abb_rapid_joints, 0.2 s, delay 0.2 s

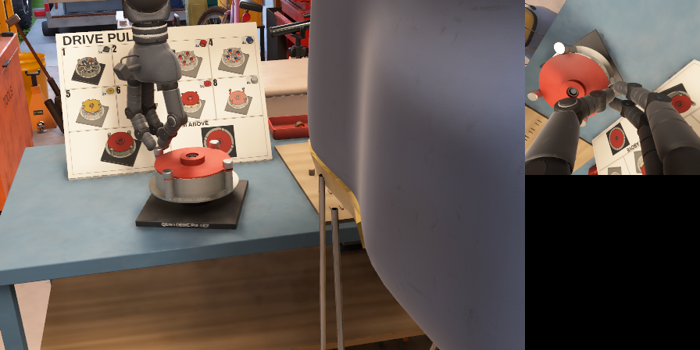R joints 87 -5 -98 86 -83 -3 146, 654 274 120, 0 0 -100, 82 57 0, 0, tips 0 -8 175, 15 11 178, -15 4 176. Torso joints 851. Camera -428 410 534, 87 -26 -42, -30 -95 -2
MoveAbsJ [86.6,-5.2,-97.6,85.9,-82.8,-3.2,146.3], vmax, fine, tool0;
g_MoveTo 0.0;
Set_thumb [0.0,-7.6,175.0];
Set_index [15.2,10.9,178.1];
Set_middle [-15.2,3.8,175.8];
Set_torso [850.9];

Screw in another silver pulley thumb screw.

MoveAbsJ [89.9,-6.0,-101.2,86.0,-79.2,0.7,129.2], vmax, fine, tool0;
g_MoveTo 3.5;
Set_thumb [0.0,-14.3,176.4];
Set_index [15.2,12.8,178.1];
Set_middle [-15.2,12.4,178.0];
Set_torso [846.5];
